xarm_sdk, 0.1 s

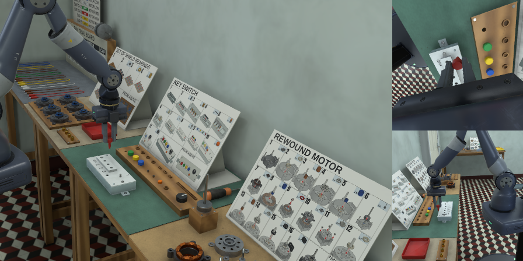R 436 -127 104, 0 0 -100, 96 -26 0, 21. Base. Camera -453 -1259 747, 71 59 -38, 66 -75 8
arm.set_servo_cartesian([436.4, -127.4, 103.9, 179.9, 0.0, 74.7])
arm.set_gripper_position(160)
base.move(0.0, 0.0, 0.0)

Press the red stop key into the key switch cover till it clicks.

arm.set_servo_cartesian([405.5, -131.9, 99.1, 180.1, 0.1, 74.7])
arm.set_gripper_position(98)
base.move(-0.2, -0.2, 0.0)
